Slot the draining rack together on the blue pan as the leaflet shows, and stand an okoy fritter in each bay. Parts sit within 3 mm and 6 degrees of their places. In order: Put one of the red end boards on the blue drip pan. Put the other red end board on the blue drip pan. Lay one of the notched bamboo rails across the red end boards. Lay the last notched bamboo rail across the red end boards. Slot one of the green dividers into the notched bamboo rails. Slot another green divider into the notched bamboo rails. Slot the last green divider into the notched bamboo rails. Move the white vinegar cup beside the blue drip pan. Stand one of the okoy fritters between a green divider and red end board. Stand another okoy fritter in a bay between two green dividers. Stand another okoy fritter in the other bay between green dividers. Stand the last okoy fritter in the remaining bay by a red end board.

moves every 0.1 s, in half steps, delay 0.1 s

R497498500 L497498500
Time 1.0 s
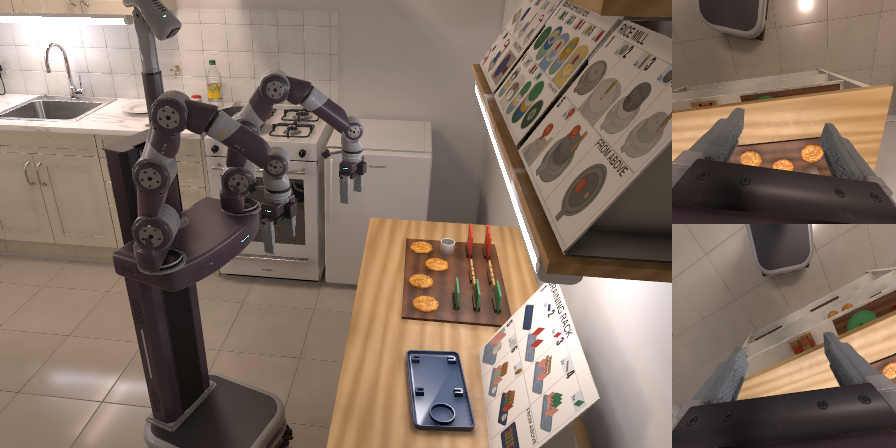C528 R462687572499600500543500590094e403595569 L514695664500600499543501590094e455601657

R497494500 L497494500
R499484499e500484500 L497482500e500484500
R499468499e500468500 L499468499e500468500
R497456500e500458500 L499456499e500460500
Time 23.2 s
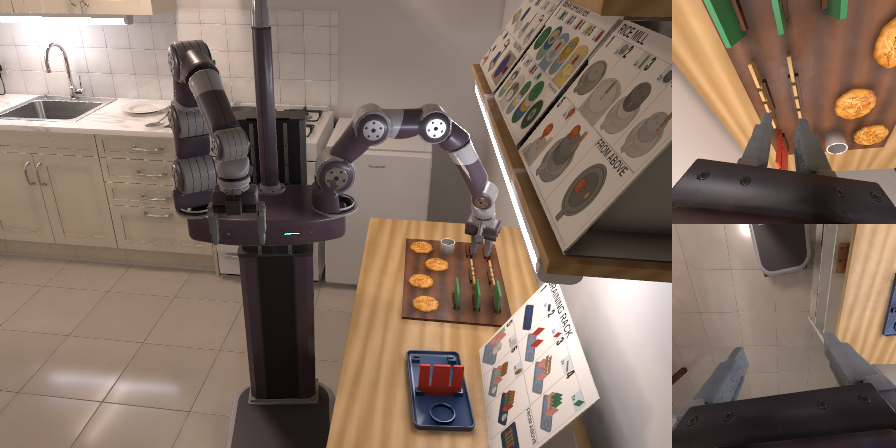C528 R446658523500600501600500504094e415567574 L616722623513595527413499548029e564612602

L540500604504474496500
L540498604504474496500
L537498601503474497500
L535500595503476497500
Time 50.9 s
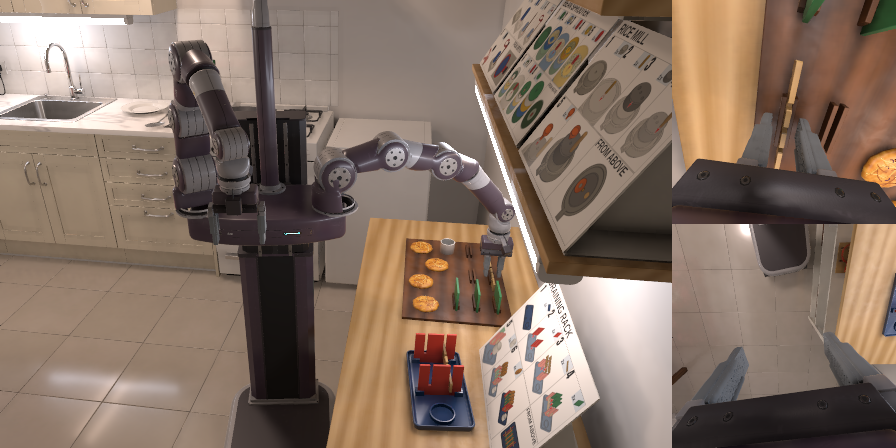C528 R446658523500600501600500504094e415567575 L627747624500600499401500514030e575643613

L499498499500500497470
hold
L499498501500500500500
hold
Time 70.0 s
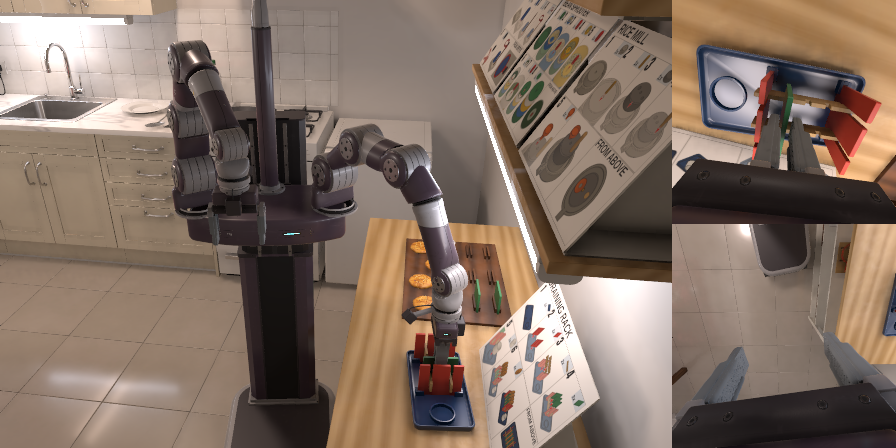C528 R446658523500600501600500504094e415567575 L564731505499600499504501600014e540617539

L504450513500494500515
L511460527501486501500
L519476545501478501500
L527494559500472500500
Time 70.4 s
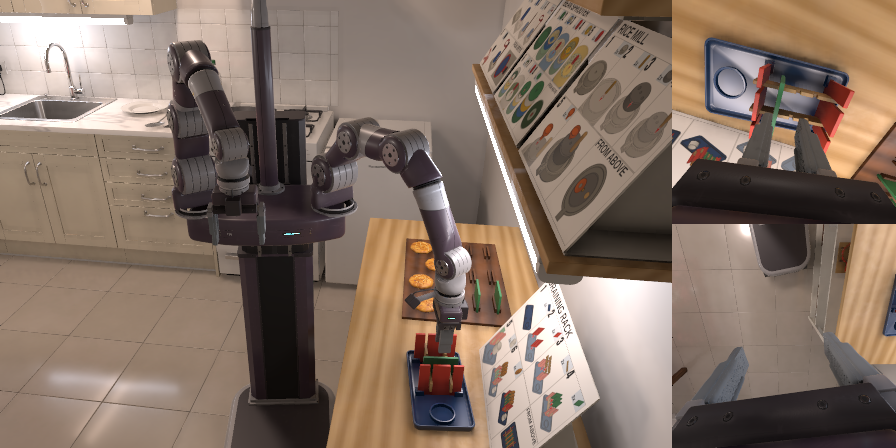C528 R446658523500600501600500504094e415567575 L566722509499600499496501600029e539610543

L532504568501468499500
L533506572501466499500
L533506572500464500500
L533506572500464500500
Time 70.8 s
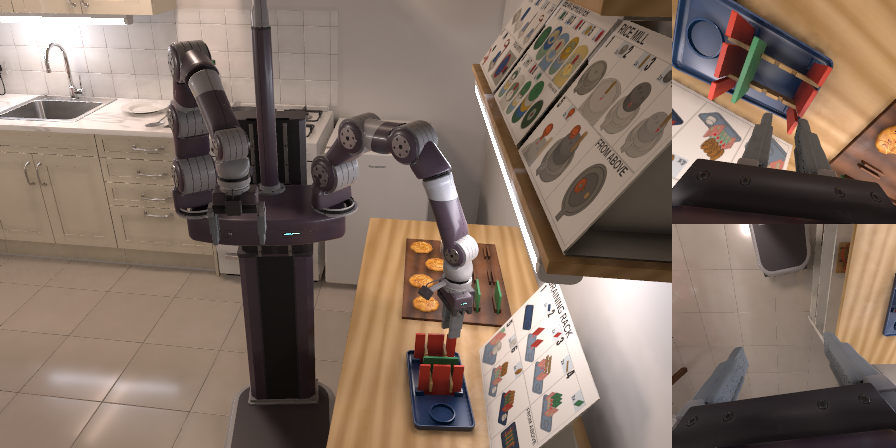C528 R446658523500600501600500504094e415567574 L573723523499600499472501596029e544607550

L532506574501464499500
L532506571501464499500
L532506571501464499500
L533506572501466499500
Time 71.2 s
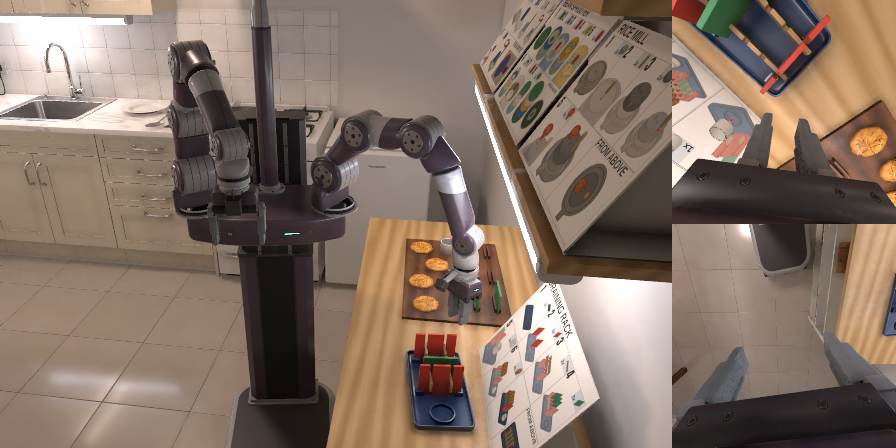C528 R446658523500600501600500504094e415567574 L581725539499600499446501584029e551607559

L533506572500466500500
L533506572500464500500
L534506574501464499500
L533506572501466499500
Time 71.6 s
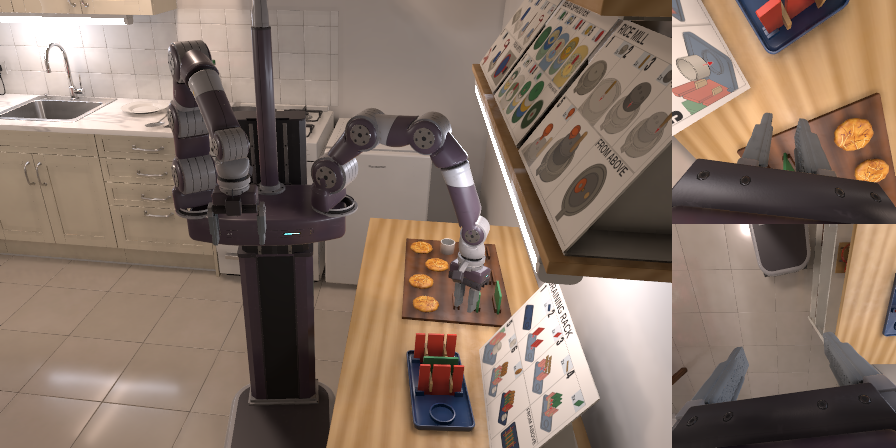C528 R446658523500600501600500504094e415567574 L589727555500600498426501567029e557608569

L533506572501464499500
L533506572501464499500
L535506571501466499500
L535506571501464499500
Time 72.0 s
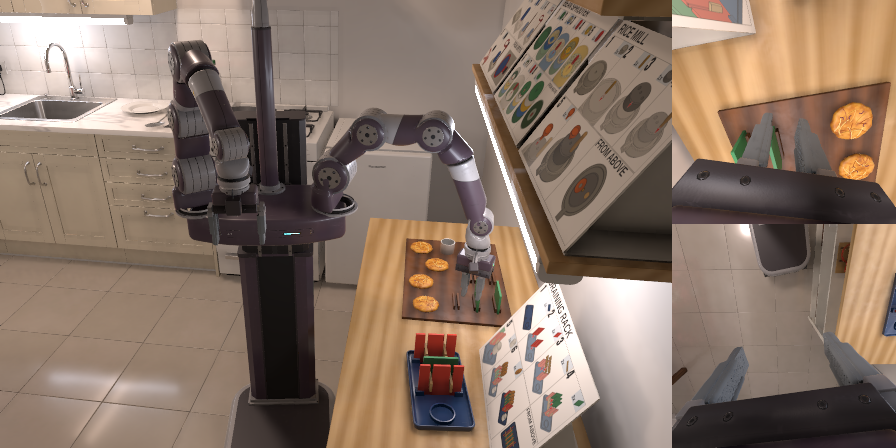C528 R446658523500600501600500504094e415567574 L597728570500600499410501545029e562610579

L533506570503466500500
L533504567501468499500
L526504555501472499500
L516502539501482499500
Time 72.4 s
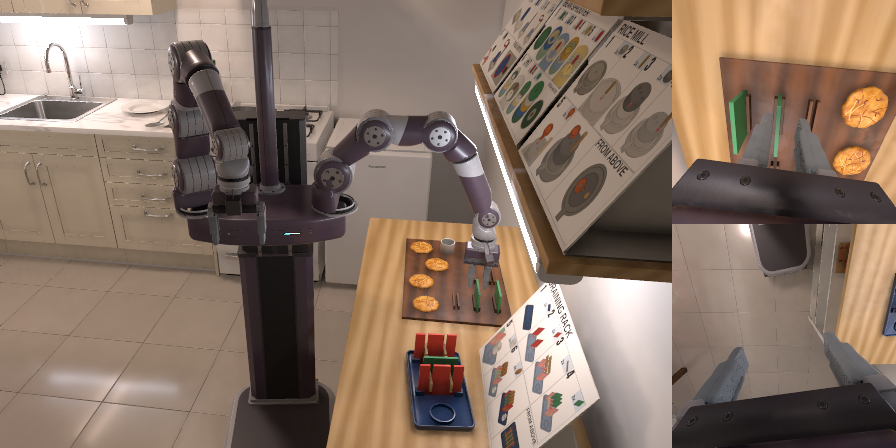C528 R446658523500600501600500504094e415567574 L605730585500600499402500520029e566613588

L509500522501490499500
hold
hold
hold
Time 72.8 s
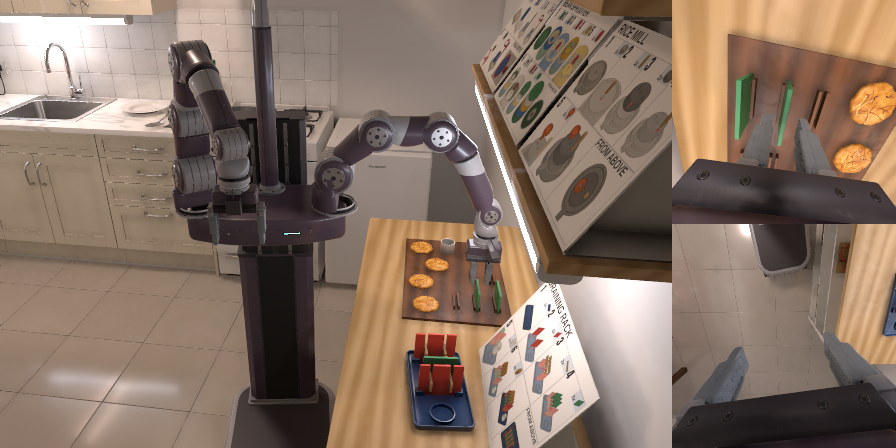C528 R446658523500600501600500504094e415567574 L607731589500600499401500514029e567614592

hold
L499506501
L499514501
L499522501
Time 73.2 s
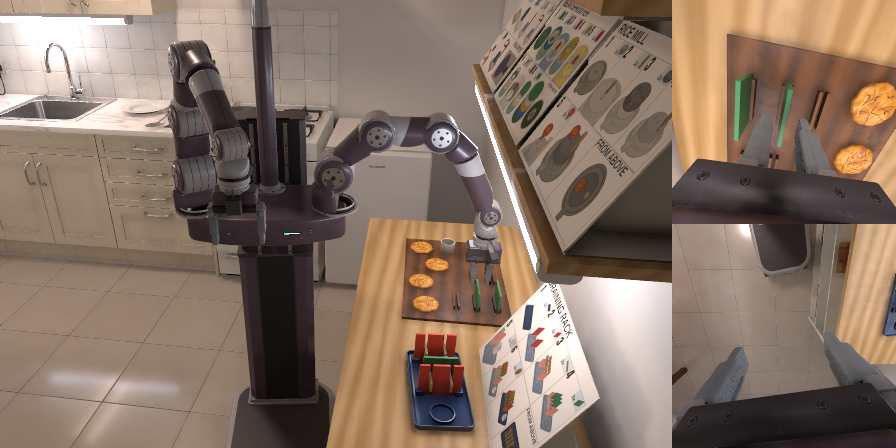C528 R446658523500600501600500504094e415567574 L607732589500600500401500514029e568615592

L500528500
L500526500
L500516500
L497506500
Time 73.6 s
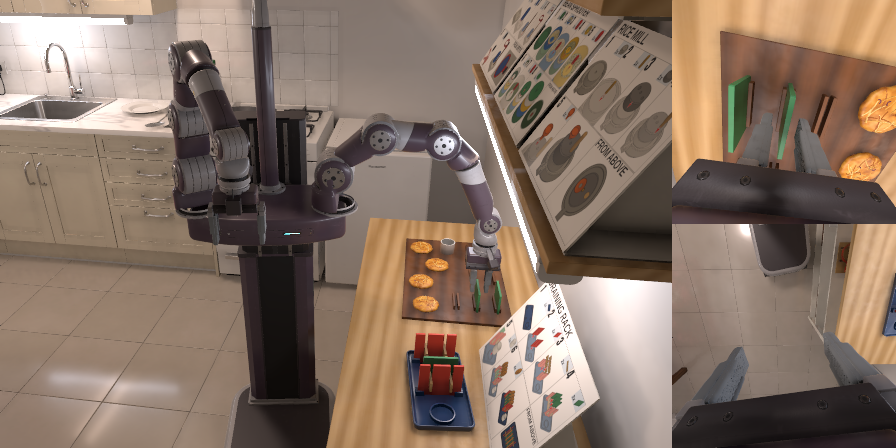C528 R446658523500600501600500504094e415567574 L607738589500600500401500514029e569620591

hold
hold
L499498501500500500470
hold
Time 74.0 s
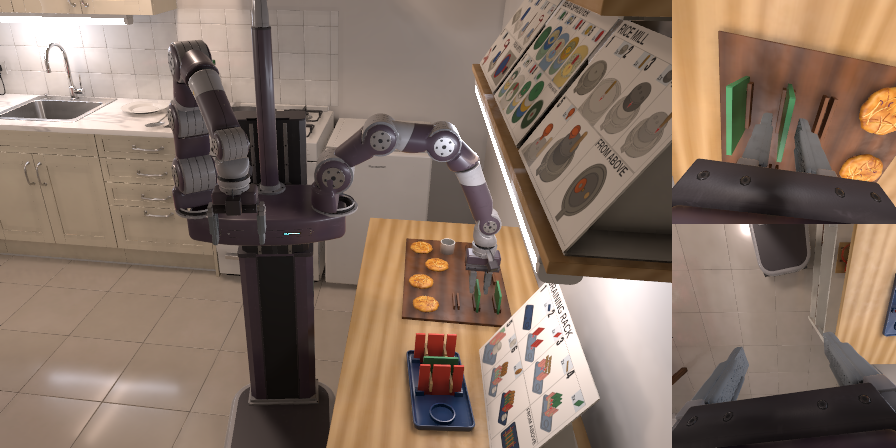C528 R446658523500600501600500504094e415567574 L607738589500600500401500514029e570621591

hold
hold
L499496501
L499488501
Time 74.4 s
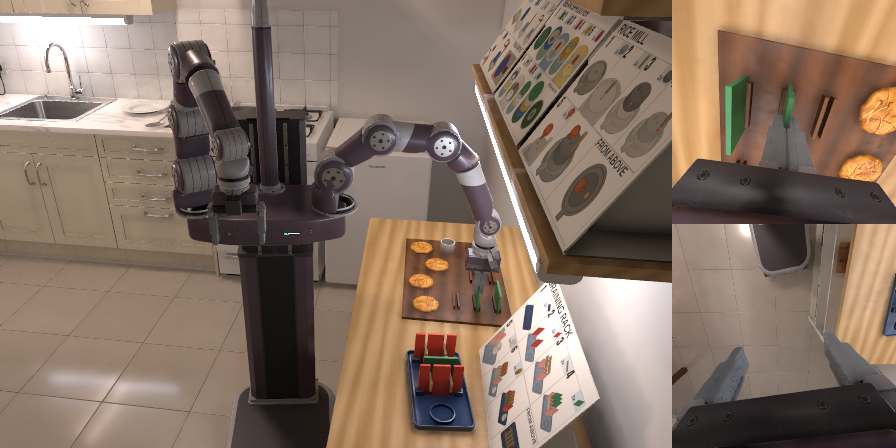C528 R446658523500600501600500504094e415567574 L607738589500600500401500514005e570621591

L497478500
L497464500
L497454497
L495450488499506501500
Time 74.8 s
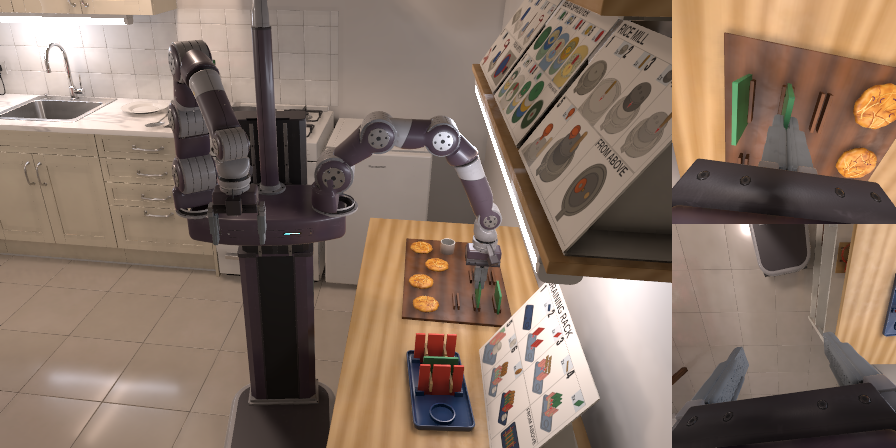C528 R446658523500600501600500504094e415567574 L607733589501600500401501514004e568617592

L490454474499514501500
L484464455500522500500
L480474442500528500500
L476478435500534500500
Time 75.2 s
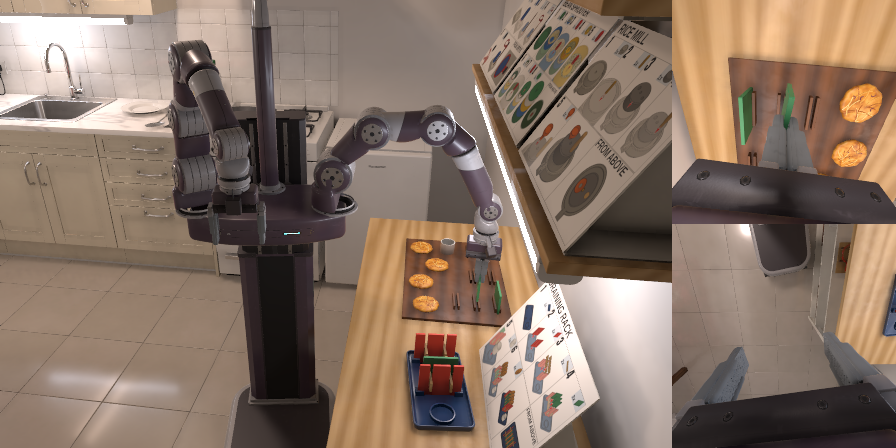C528 R446658523500600501600500504094e415567574 L604724581501600499404501526004e564609588

L472480431500536500500
L472480431499536501500
L471480432499536501500
L469480433499536501500
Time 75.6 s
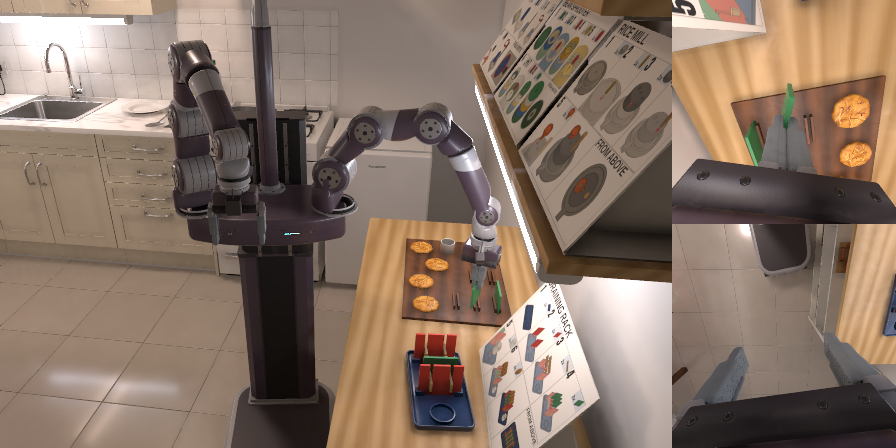C528 R446658523500600501600500504094e415567574 L599720566500600500414500551004e560605579

L467478433499536501500
L465478435500536500500
L465480435500534500500
L464480433499536501500
